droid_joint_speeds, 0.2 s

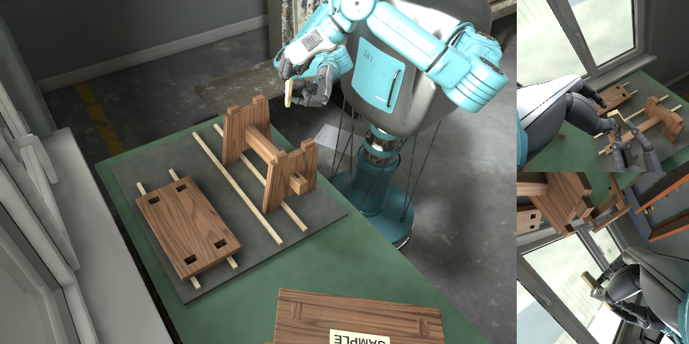R joints 54 6 -65 119 -24 -66 -48, 522 69 359, 97 -15 18, 18 97 -15, 6, tips 15 30 125, 16 57 126, 7 44 67. L joints 117 35 -77 96 86 -80 70, 539 84 437, -6 -35 -93, -100 3 5, 15, tips 16 -26 124, 15 -67 125, 6 -43 74. Torso joints 284. Base. Camera 1057 750 986, -37 -58 -73, -85 53 0

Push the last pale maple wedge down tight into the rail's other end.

[0.00, -0.01, 0.00, 0.00, 0.00, 0.00, 0.00, 1.00, 0.000, 0.000, 0.000, 0.000, 0.000, 0.000, 0.000, 0.000, 0.000, -0.12, -0.03, -0.05, 0.09, -0.12, 0.08, 0.05, 0.88, 0.000, 0.002, 0.004, 0.000, -0.006, 0.004, 0.000, 0.000, -0.001, 0.000, 0.000, 0.000, 0.00]
